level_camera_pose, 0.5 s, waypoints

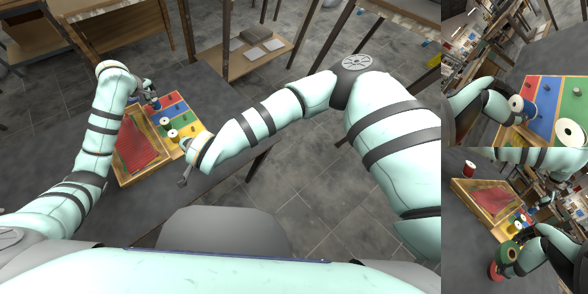R -97 474 204, 0 100 0, -61 0 79, 45, tips 14 6 104, 18 63 105, 3 64 105. L -259 466 432, 0 100 0, 3 0 -100, 29, tips 12 -17 105, 17 -59 105, 4 -59 105. Base. Camera 582, -1 90 44, 100 1 0
R476619301500600500439500579045t500500500i500500500m500500500 L435616358500600500503500400029t500500500i500500500m500500500 B500500500

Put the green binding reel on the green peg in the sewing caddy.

R476619301500600500439500579030t501518498i499488497m500494499 L435621358500600500503500400014t501483496i500510498m500505498
